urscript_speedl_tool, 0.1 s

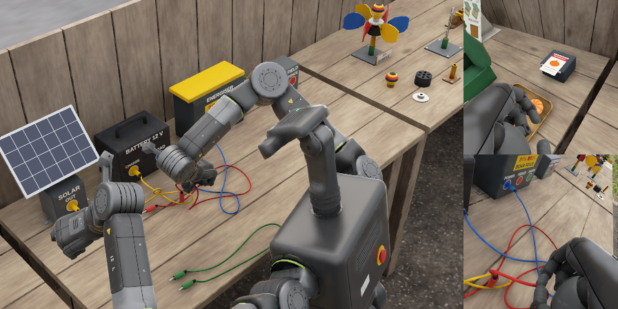R -100 1132 1269, -8 99 14, 57 -7 82, 0, tips 18 39 105, 20 49 107, 7 45 62, -10 43 56, -22 42 51. L -306 949 906, 0 90 43, 98 -8 18, 12, tips 17 -28 106, 17 -66 108, 6 -43 74, -10 -40 66, -21 -39 59. Base. Camera 1236, 0 63 78, 100 0 0

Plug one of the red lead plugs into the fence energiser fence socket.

speedl(in_tool([-0.022, -0.003, 0.003, 0.00, 0.00, 0.00]), a=5) # right
rq_move(255) # right
set_thumb([0.000, 0.000, 0.000]) # right
set_index([0.000, 0.000, 0.000]) # right
set_middle([0.000, 0.000, 0.000]) # right
set_ring([0.000, 0.000, 0.000]) # right
set_little([0.000, 0.000, 0.000]) # right
speedl(in_tool([0.000, 0.000, 0.000, 0.00, 0.00, 0.00]), a=5) # left
rq_move(223) # left
set_thumb([0.000, 0.000, 0.000]) # left
set_index([0.000, 0.000, 0.000]) # left
set_middle([0.000, 0.000, 0.000]) # left
set_ring([0.000, 0.000, 0.000]) # left
set_little([0.000, 0.000, 0.000]) # left
set_base([0.000, 0.000, 0.00])
